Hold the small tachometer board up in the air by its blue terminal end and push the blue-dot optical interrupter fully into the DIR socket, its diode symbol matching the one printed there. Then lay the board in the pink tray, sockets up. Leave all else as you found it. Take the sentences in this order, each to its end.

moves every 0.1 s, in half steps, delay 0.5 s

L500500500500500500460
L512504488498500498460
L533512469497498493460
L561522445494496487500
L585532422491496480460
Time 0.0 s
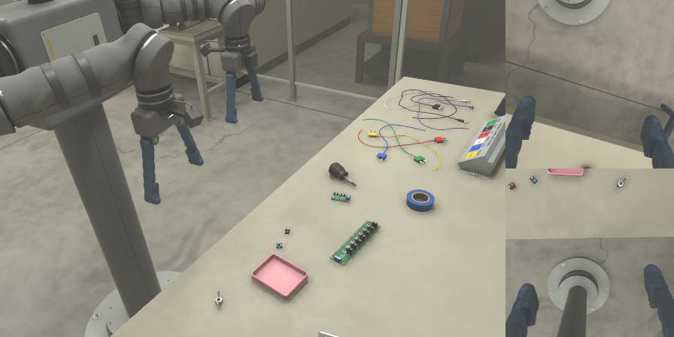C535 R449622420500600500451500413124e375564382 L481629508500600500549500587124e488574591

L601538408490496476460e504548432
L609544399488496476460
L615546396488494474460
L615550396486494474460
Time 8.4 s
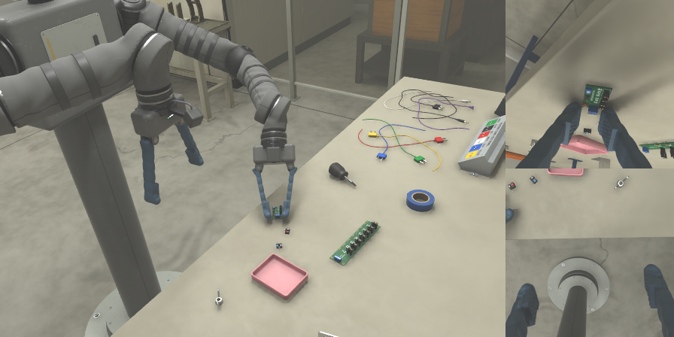C535 R449622420500600500451500413124e375564382 L497667441496576436600501494022e479615564

R575534538500484500460 L496442528481522416500
R579538541500482500472 L493440531483520410500
R581538541500482500500 L491438535486518407500
R581542541500480500500 L490438537491514403500
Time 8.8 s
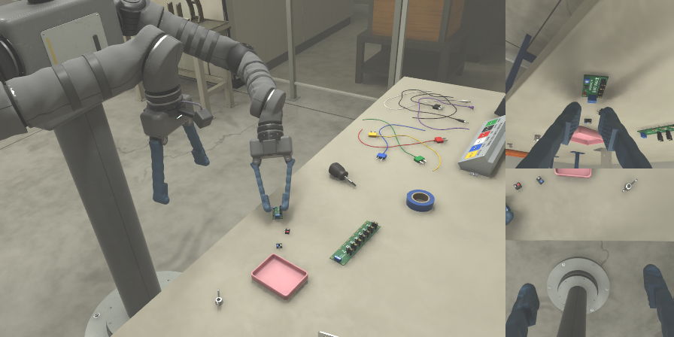C535 R453624422499600500453500412115e378565384 L497662443502574433599490492022e479614567

R581542541500480500500 L490438539495510402500
R579546541500482500500 L488438539499506401500
R579546541500482500500 L488438541503500401500
R577550540500482500500 L485440542509496402500
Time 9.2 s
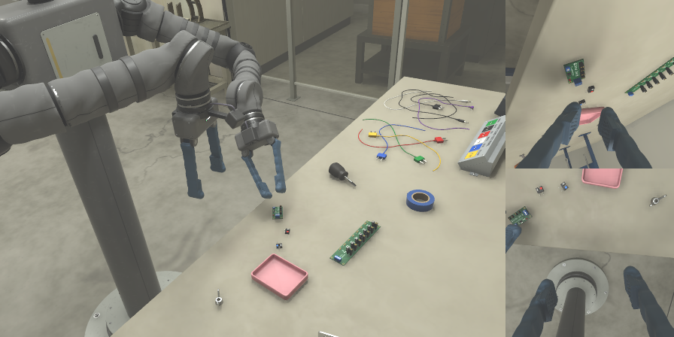C535 R464629428498600500462499408071e389568390 L497653447525562425583447484022e478617578

R577550538500480500500 L485440544513490403500
R575554538500482500500 L485442544517484403500
R573556538500482500500 L483442546519480404500e474532496
R567560535500482500500 L481442546521474406500e478530488
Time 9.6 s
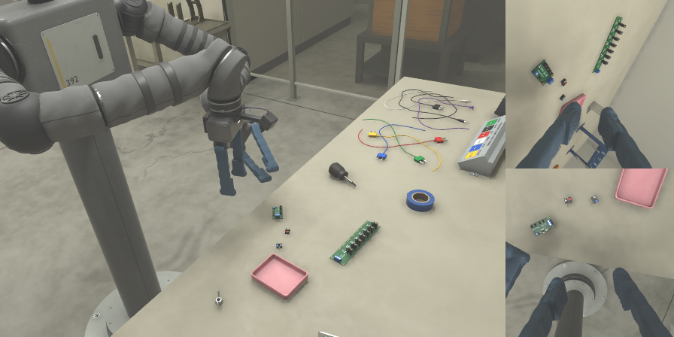C535 R477636435497600500471499404056e401573399 L495644453547541422544412481022e473623587

R562560532500482500500 L483444546524472411500
R553560526500484500500 L483450542522470422500
R541558521500486500500 L485460534520472436500
R528554512500488498500 L488474522513478457500
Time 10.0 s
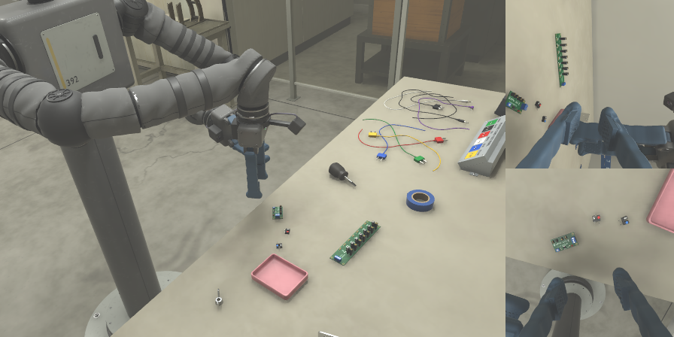C535 R489644441496600500481500402056e412579412 L492634460566517427495404474022e467629590

R519548507500490498500
R512534504
L500498502501498496500
hold
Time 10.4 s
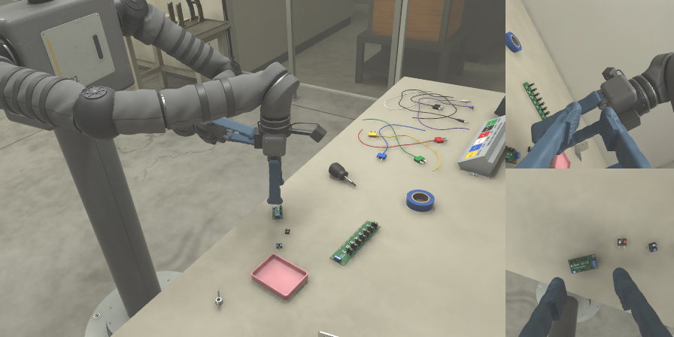C535 R498652446494600501490500401056e420584426 L490627467577494436461417460022e464633588

hold
hold
R500508500498500500496
R500516500
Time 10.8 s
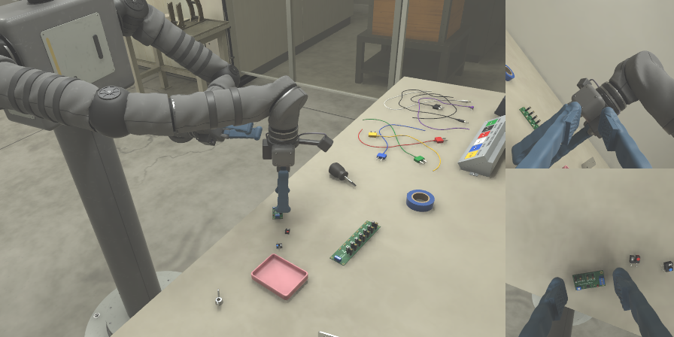C535 R501660447494600501496501400056e423588434 L488623469580483443450428451022e463635586

R500524500
R500528500
R500530500
R498530502
R500526502
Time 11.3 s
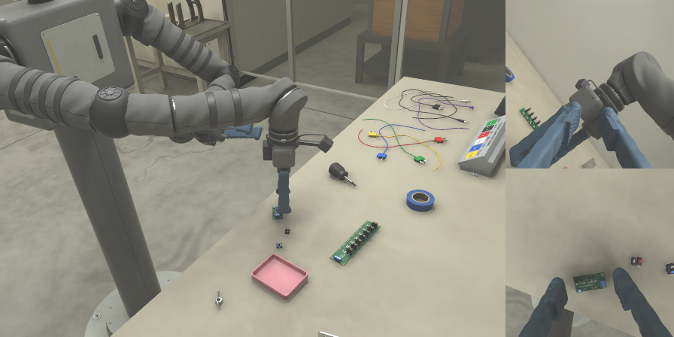C535 R502661447495600500496500400056e423589435 L488623470580482443450428451022e463635586

R498520500
R500512500
hold
hold
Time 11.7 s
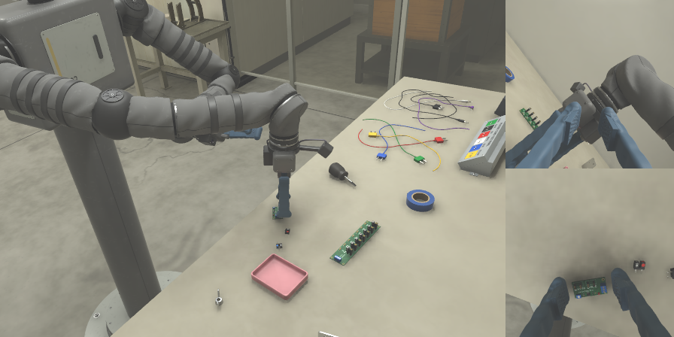C535 R502664447495600500496500400052e423591436 L489623470580482443450428451022e463635586

hold
R500500500500500500484
hold
hold
